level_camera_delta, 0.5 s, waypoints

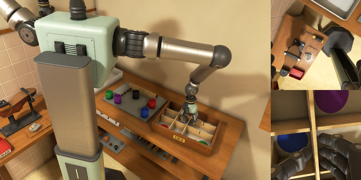R 369 884 915, 9 99 -11, 85 -14 -51, 10, tips 0 -15 144, 23 13 146, 0 13 147, -23 13 147. L -511 444 1219, 0 100 0, 98 0 -22, 126, tips 0 76 145, 23 -74 147, 0 -74 147, -23 -74 147. Base. Camera 951, 2 58 81, 100 -4 0

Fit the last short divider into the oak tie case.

R489449514500508500502t500499501i500500500m500501500r500500500 L500500500 B500500500
